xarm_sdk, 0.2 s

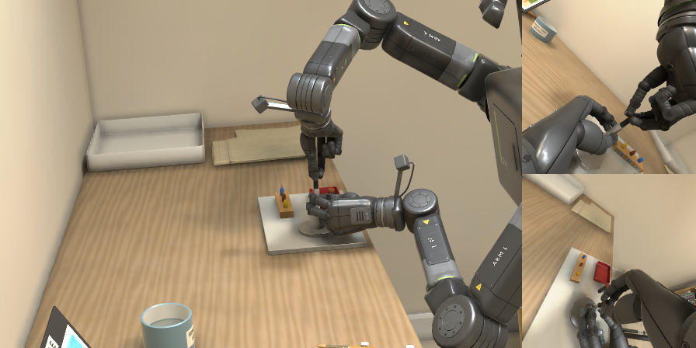R 469 -118 139, 0 0 -100, -23 -97 0, 0, tips 15 41 124, 24 56 125, 6 54 125, -10 40 59, -21 40 54. L 467 -115 82, 55 -83 -9, -83 -55 0, 6, tips 15 -35 124, 24 -56 126, 7 -57 125, -10 -43 56, -22 -42 51. Base. Camera 558 1551 741, 1 -94 -34, -100 1 -6
right.set_servo_cartesian([469.3, -118.5, 139.4, -179.7, 0.1, -13.4])
right.set_gripper_position(0)
right.move_thumb(14.7, 40.8, 124.3)
right.move_index(24.0, 55.9, 125.3)
right.move_middle(6.0, 53.8, 124.6)
right.move_ring(-9.6, 40.5, 59.3)
right.move_little(-21.4, 40.2, 53.6)
left.set_servo_cartesian([466.7, -114.7, 82.4, -179.2, -84.8, -57.3])
left.set_gripper_position(56)
left.move_thumb(15.0, -34.8, 124.3)
left.move_index(23.8, -55.7, 125.9)
left.move_middle(6.8, -56.6, 125.3)
left.move_ring(-10.3, -42.8, 55.8)
left.move_little(-22.1, -42.2, 50.7)
base.move(0.0, 0.0, 0.0)

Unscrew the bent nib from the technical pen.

right.set_servo_cartesian([468.1, -119.1, 140.4, -180.1, -0.1, 17.1])
right.move_thumb(15.8, 50.7, 121.3)
right.move_index(22.6, 51.0, 123.5)
right.move_middle(6.0, 50.1, 123.7)
right.move_ring(-9.6, 41.5, 57.3)
right.move_little(-21.2, 40.6, 52.2)
left.set_servo_cartesian([466.4, -114.1, 82.5, -178.4, -84.8, -58.1])
left.set_gripper_position(0)
left.move_thumb(16.7, -56.6, 116.3)
left.move_index(20.6, -41.1, 119.9)
left.move_middle(6.2, -49.4, 122.1)
left.move_ring(-10.7, -42.3, 55.7)
left.move_little(-21.4, -41.4, 51.4)
